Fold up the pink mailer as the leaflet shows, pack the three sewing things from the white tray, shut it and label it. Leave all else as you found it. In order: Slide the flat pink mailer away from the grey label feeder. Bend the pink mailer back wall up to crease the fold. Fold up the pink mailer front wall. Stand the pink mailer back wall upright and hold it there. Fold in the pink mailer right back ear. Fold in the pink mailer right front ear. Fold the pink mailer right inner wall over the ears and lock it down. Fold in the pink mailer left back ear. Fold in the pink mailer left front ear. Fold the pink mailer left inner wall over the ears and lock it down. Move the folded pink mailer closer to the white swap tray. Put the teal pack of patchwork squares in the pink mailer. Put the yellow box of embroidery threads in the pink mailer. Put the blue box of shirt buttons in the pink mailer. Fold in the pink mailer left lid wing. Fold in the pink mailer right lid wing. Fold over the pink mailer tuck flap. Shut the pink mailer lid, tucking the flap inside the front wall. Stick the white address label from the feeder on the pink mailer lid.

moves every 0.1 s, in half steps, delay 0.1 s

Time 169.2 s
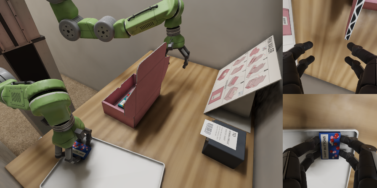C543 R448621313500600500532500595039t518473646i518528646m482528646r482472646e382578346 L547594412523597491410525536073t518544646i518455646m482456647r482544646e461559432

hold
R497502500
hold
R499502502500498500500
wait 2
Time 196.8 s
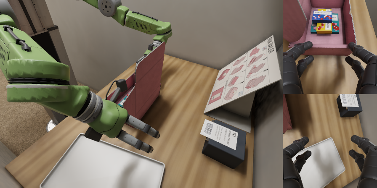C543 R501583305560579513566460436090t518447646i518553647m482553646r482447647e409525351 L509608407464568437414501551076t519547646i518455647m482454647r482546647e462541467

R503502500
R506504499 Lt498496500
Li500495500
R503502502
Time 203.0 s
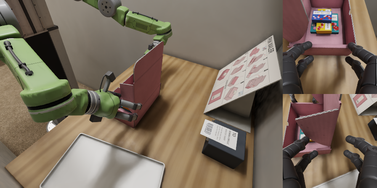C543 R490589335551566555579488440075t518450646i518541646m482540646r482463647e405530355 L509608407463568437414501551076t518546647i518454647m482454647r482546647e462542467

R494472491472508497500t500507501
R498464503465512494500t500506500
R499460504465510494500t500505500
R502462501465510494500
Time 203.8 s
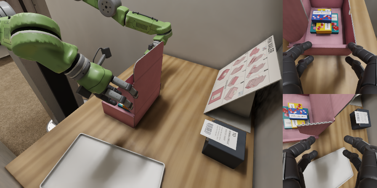C543 R489576331559579513570456444060t518462647i518538646m482538646r482462647e394535371 L509608407463568437414501551076t519546646i518454646m482454647r482546647e462542467

R500464500464510499500
R502464501464510499500
R503466500464510501500 Lt498498501
R503468500467510501500 Li500495501
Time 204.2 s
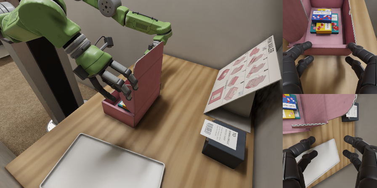C543 R489568330560579487566442452060t518462647i518538646m482538646r482462647e390537378 L509608407463568437414501551076t518546646i518454646m482454647r482546647e462542467

R502472501470510501500
R502480501477508501500 Lt498499500
R501484498483506503500
R501492498492502501500
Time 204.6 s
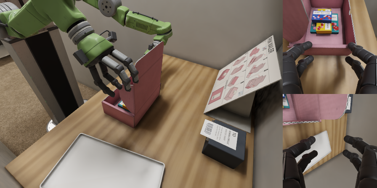C543 R489562330558575468564434460060t518462647i518538646m482538646r482462647e388538383 L509608407463568437414501551076t518546647i518454647m482454647r482546647e462542467

R503498500497500500500
hold
hold
R511502523 Li500494501
R525502550498500499500
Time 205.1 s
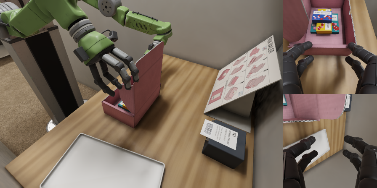C543 R489561330558574466564433462060t518462647i518538646m482538646r482462647e388538384 L509608407463568437414501551076t518546646i518454647m482454647r482546647e462542467

R540500578497500498500 Lt499498501
R550500595498500496500
R552500602
R554502603500500497500
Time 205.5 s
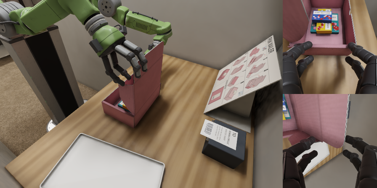C543 R497561344559573465563432463060t518462647i518538646m482538646r482462647e390538388 L509608407463568437414501551076t518546647i518454647m482454647r482546647e462542467

R554502603498500496500
R553504595496500495500 Li500494500
R545506557494500491500 Lt498499500
R540508519493500485500
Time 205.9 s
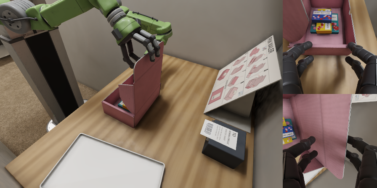C543 R508562366560571463561429464060t518462647i518538646m482538646r482462647e396537394 L509608407463568437414501551076t519546647i518454647m482454647r482546647e462542467

R537512497492500484500
R537510492492498484500 Lt498499500
R534510487495498489500
R530510482
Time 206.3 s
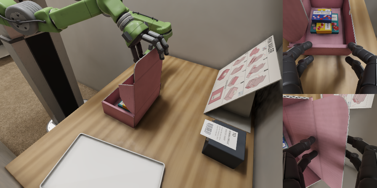C543 R517563368567562459553421468060t518462647i518538646m482538646r482462646e399540396 L509608407463568437414501551076t518546647i518454647m482454647r482546647e462542467

R531512481
R532512479
R538514475
R541516473498500499500
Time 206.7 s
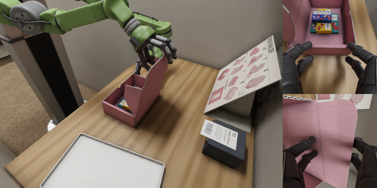C543 R524565364568561459552420469060t518462647i518538646m482538646r482462646e405539394 L509608407463568437414501551076t518546647i518454647m482454647r482546647e462542467

R530518479493500490500 Lt499499500
R515516489488500479500
R504518495484500471500i500499500
R496522499480500466500i500498500m500498500r500500501
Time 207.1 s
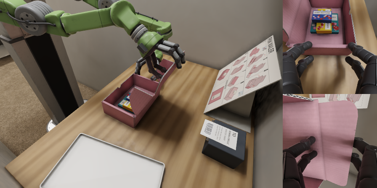C543 R530568361572554456546416472061t518462647i518539647m482540647r482462646e408539394 L509608407463568437414501551076t519546647i518454647m482454647r482546647e462542467

R492530501479500465500 Lt498500500
R490536503480500466500m500497500
R486542505481500469500t500497501i500497500
R481544509483500473500t500495501m500495500r500496502
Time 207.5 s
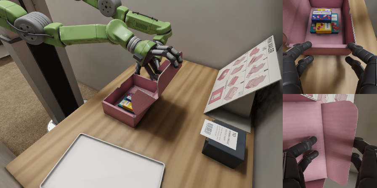C543 R529570361582530451525405484059t518465646i518540647m482541647r482465646e402549395 L509608407463568437414501551076t518545646i518453646m482454647r482546647e462542467

R479542512488498482500i500495500 Li500495500
R476538512494498491500i500494500m500493500r500499500
R473536513t500500499r500501499
R472534515t500501500i500493500m500492499 Li500495501
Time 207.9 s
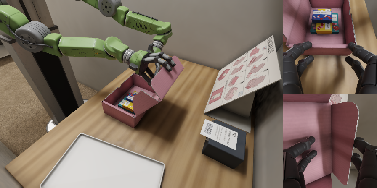C543 R526576363585515449512401492064t518461647i518541647m482541647r482461648e396557396 L509608407463568437414501551076t518546646i518454646m482454647r482546647e462542467

R475530514t500501500
R477526511i500492500m500492499
R485520507m500492499 Lt499500501
R490514503i500493499
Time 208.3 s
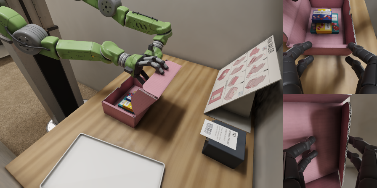C543 R521581366585514449512401493061t518462647i518539647m482539646r482462647e392560397 L509608407463568437414501551076t518546646i518454646m482454647r482546647e462542467

hold
R497508500
hold
Rm500495500
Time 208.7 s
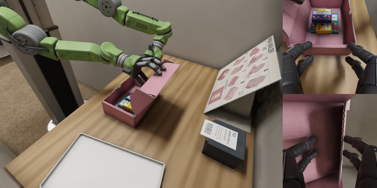C543 R520582367585514449512401493059t518462647i518537646m482537646r482462647e391560397 L509608407463568437414501551076t519546647i518454647m482454647r482546647e462542467

R498504499t500498500i500499500m500498500r500497500
R494500501504502508500t500492500i500506500m500505501r500492500
R490492503509502514500t500487500i500514500m500513501r500487500
R489478505512500521500t500488500i500516500m500515500r500488500
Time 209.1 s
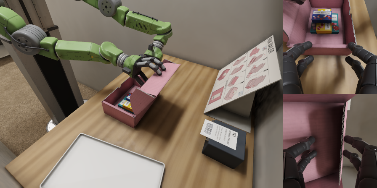C543 R519582367585516449513401492064t518459647i518539647m482539647r482459647e390560398 L509608407463568437414501551076t519546647i518454647m482454647r482546647e462542467

R489464505516500526500i500513500m500512500 Lt498500500
R492454501519500531500i500509499m500508499
R496452502521500532500i500501500m500502500
R498464503520500534500i500498500m500499500 Li500495500
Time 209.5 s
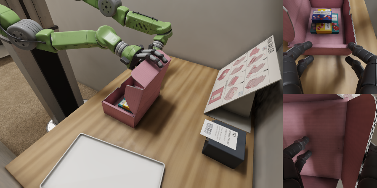C543 R517576368580536452531407481092t518447647i518556647m482555647r482448647e390554397 L509608407463568437414501551076t518546647i518454647m482454647r482546647e462542467

R502482501520500534500i500496500m500497500
R514498495521500532500
R521508488521500532500
R522516486521500532500
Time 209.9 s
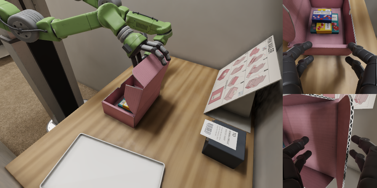C543 R517572368568560459552420469090t518447647i518554646m482554647r482448647e398545396 L509608407463568437414501551076t518546647i518454646m482454647r482546647e462542467

R517522490520500534500
R504524495520500534500
R492522504521500532500 Li500494501
R476516512521500532500
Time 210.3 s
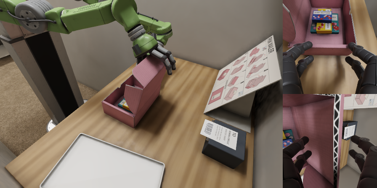C543 R520577367551580469569440459090t518447647i518553646m482553647r482448647e412535393 L509608407463568437414501551076t518547647i518454646m482454647r482546647e462542467

R466508520521500532500
R457496526521500532500
R450484528518500533500
R446482530518500533500
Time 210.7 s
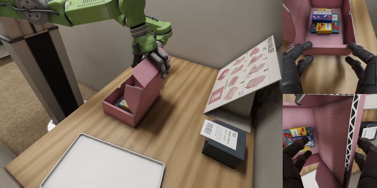C543 R513579371531593482580464451090t518447647i518553646m482553647r482448647e417527391 L509608407463568437414501551076t518546647i518454647m482454647r482546647e462542467

R444486533518500530500
R445492532516500526500
R446498530514500522500e494490501 Li500493501
R450508528510500517500e488506503
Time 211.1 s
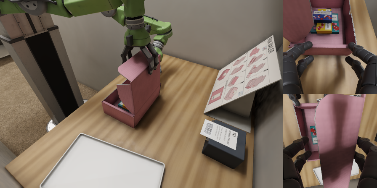C543 R501576378511599494585488449090t518447647i518554646m482554647r482447647e418521391 L509608407463568437414501551076t518546647i518455647m482454647r482546647e462542467

R453516528508500513500i500499501 Lt498499501
R457526526506500509500i500498501m500498500 Li500493500
R461532524i500497501m500497500
R466536520502500504500
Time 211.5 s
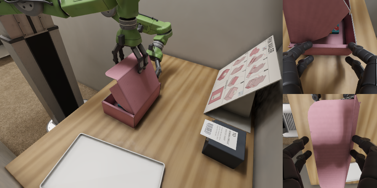C543 R489580385501600500586499449092t518447647i518555647m482555646r482448647e411524393 L509608407463568437414501551076t518546647i518454647m482454647r482546647e462542467

R475534514m500497501 Lt498499500i500493500
R487522508i500497501m500497501
Ri500497500
Ri500498500m500498500
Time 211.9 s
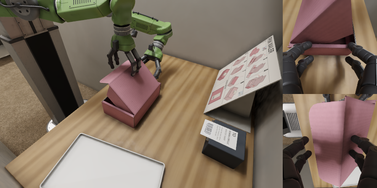C543 R485585388500600500586500449090t518447647i518553647m482553647r482448647e408526393 L509608407463568437414501551076t518546647i518454647m482454647r482546647e463542467

hold
Rt500502500i500500499m500499500r500502500
R500504497t500508500i500501500m500501500r500508500 Lt499499500
R501506498t500512500r500511500
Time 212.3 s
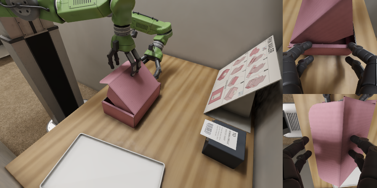C543 R485585388500600500586500449086t518450647i518552646m482552647r482450647e408526393 L509608407463568437414501551076t518546647i518454646m482454647r482546647e462542467

R505506496498500499500r500511500
R510506493498500496500t500506500r500512500
R511504491496500495500t500495500i500495501m500495501r500503500
R510506493496500492500t500498500i500490500m500489500r500506499
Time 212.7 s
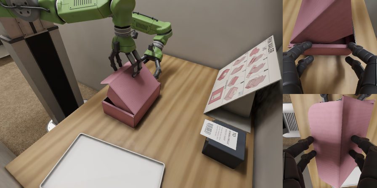C543 R486586387502600499586498449078t518459647i518553647m482553647r482461647e409527393 L509608407463568437414501551076t519546647i518454646m482454647r482546647e462542467

R506510495494500488500t500498500 Lt498500500
R505512496492500484500t500503500i500491500m500490500r500508499
R501516498488500482500
R498514499492500487500
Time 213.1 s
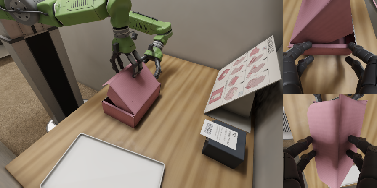C543 R488587386512599493585487449073t518457647i518546647m482545646r482459647e405530394 L509608407463568437414501551076t518546646i518454646m482454647r482546647e462542467

hold
hold
R501502498500500500500 L501502498500500500500i500494501
hold
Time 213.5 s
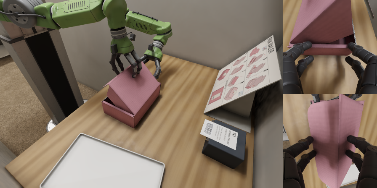C543 R488588386516598491584481449071t518457647i518545647m482544647r482460647e402533395 L509608407463568437414501551076t518545646i518453646m482454647r482546647e462542467

Li500496500
Rm500497500 Lt500499500i500501500
Li500501500
Re503488500 Li500498500e504488498
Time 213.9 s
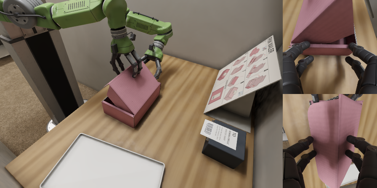C543 R488588385517598490584481449070t518458647i518544647m482544646r482460647e401533395 L510608407463568437414501551082t518547646i518449647m482454647r482546647e462542467

R496508502498500499500 L494508501503500500500t501495500i500505500m500506500r500494500
R496514505495498494500 L490518503506500499500t501491500i500512500m500513499r500488499
R495520506491498486500 L486520505506500499500t500487499i500517499m500517498r500484498
R498524503486500478500 L486520505t500491499i500515499m500509499r500492499
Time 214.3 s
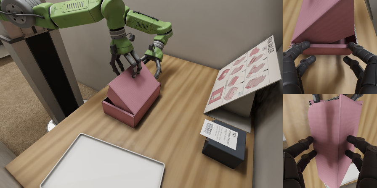C543 R488589386521597488583476450070t518458647i518544647m482544646r482460647e399533396 L510608407464569437414501551078t519544646i518450647m482462646r482538646e463540467

R506526499490500480500 Lt499497500m500499500r500501500
R512528494 Lt499501501i500508500m500493501r500507501
R513526492 Lt499502501i500506501m500492501r500508501
R508524496498500499500 L492520501t499503501i500504501m500493501r500507501
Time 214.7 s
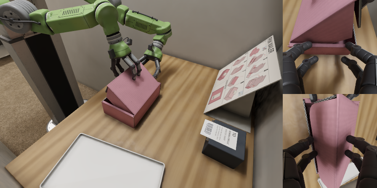C543 R489594385531593482580464452069t518458647i518543647m482543646r482462646e393538397 L509608407464569437414501551070t519541646i518454646m482464646r482537646e462540467

R500520500496500495500 Lm500495500
R496514502 Lt499502500i500501500m500496500r500503500
Li500501501r500503500
Lt499503501i500501501m500498500
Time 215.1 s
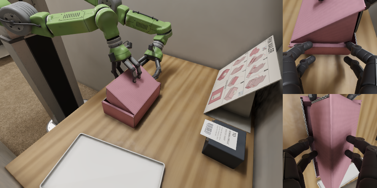C543 R489596385533592480579461453069t518458647i518543647m482543646r482462646e392540397 L510608407464569437414501551070t519541646i518455646m482458646r482542647e463540467

R501500498500500500500 L500500500500500500500
hold
Lt499503500
hold
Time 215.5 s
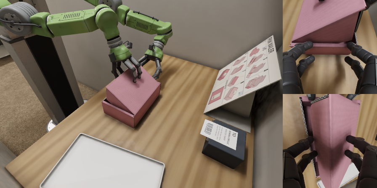C543 R490596385533592480579461453069t518458647i518543647m482542646r482462646e392540397 L510608407463568437414501551072t519544647i518456647m482457646r482544647e463540467

L496502499
R497502500 Lm500499500
R496508502500500497500 L492510501503500500500i500499500
R492514504499500494500 L486518502504502501500r500501500
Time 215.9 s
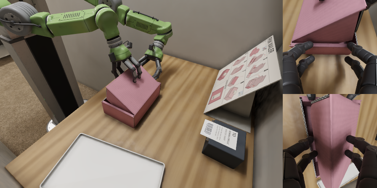C543 R489597385534592480579461453069t518458647i518543647m482543646r482463646e391541397 L510608407464569437414501551072t519544646i518456647m482456646r482544647e462540467

R490520507499498494500 L484520501504502501500
R488524506
R495520504504500508500 L489520502504500501500
R503514500509500519500 L490520500
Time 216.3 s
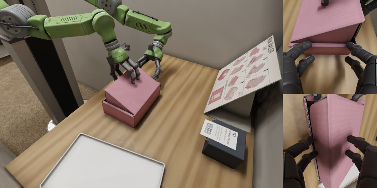C543 R488600386536591479578459453070t518458647i518545647m482544647r482463646e388542398 L509608407464569437414501551072t519542646i518454646m482456646r482544647e463540467

R504506498508500516500
hold
R501504498 Lm500499500
hold
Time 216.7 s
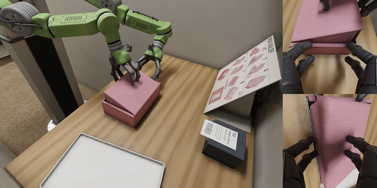C543 R488601386528594483581467452068t518458647i518542647m482542646r482464646e393540397 L510608407464569437414502551072t519543646i518454646m482456646r482544647e463540467

hold
R501500498500500500500
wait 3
R500500500500500500500
hold
